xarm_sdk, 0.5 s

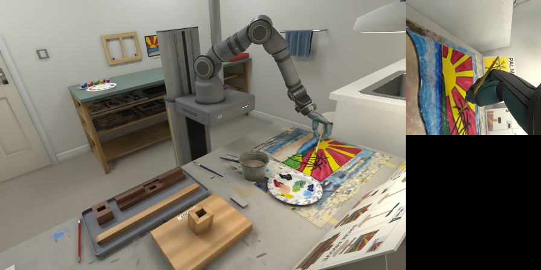R 478 243 58, 24 -40 -88, 86 51 0, 0, tips 13 35 105, 17 44 105, 4 46 106. Base. Camera 895 -626 551, -74 50 -45, 59 80 -10
arm.set_servo_cartesian([478.0, 242.5, 57.9, -179.8, 27.9, 121.0])
arm.set_gripper_position(0)
arm.move_thumb(13.4, 34.9, 104.7)
arm.move_index(17.2, 44.5, 104.6)
arm.move_middle(3.7, 46.2, 105.6)
base.move(0.0, 0.0, 0.0)

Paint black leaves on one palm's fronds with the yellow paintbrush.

arm.set_servo_cartesian([479.3, 250.9, 65.9, -179.9, 28.0, 121.3])
arm.move_thumb(11.8, 40.4, 102.8)
arm.move_index(17.0, 42.2, 103.8)
arm.move_middle(4.0, 41.5, 103.2)
base.move(0.1, -0.2, 0.0)
